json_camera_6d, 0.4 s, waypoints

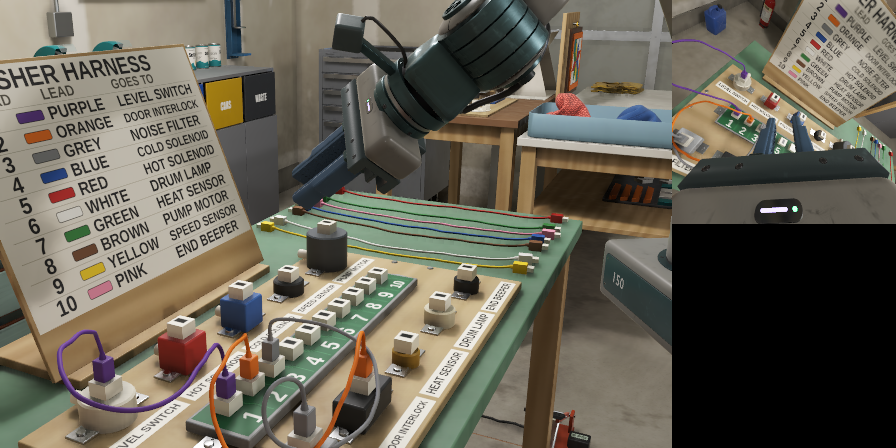R -28 -39 700, -69 51 51, -5 -74 67, 23. Base. Camera 417, 0 -95 -30
{"arm": {"position": [-0.028, -0.039, 0.700], "rotation": [-0.719, -0.440, -0.539, -0.052, -0.738, 0.673], "gripper": 0.023}, "base": [0.000, 0.000, 0.000]}

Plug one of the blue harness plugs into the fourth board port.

{"arm": {"position": [-0.035, -0.051, 0.815], "rotation": [-0.655, -0.044, -0.755, -0.364, -0.857, 0.365], "gripper": 0.023}, "base": [0.000, 0.000, 0.000]}
